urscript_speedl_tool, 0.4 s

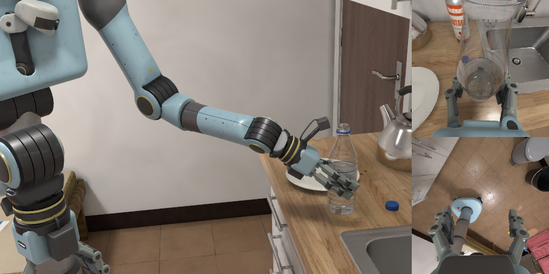R -233 455 540, 0 100 0, -66 0 -75, 104. L 289 541 999, 83 55 -9, -11 0 -99, 57. Camera 644, -3 37 93, 100 8 0

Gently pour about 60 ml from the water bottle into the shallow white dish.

speedl(in_tool([0.000, 0.000, 0.000, 0.00, 0.00, 0.00]), a=5) # right
rq_move(0) # right
speedl(in_tool([0.003, -0.004, -0.009, -0.07, -0.19, -0.21]), a=5) # left
rq_move(126) # left
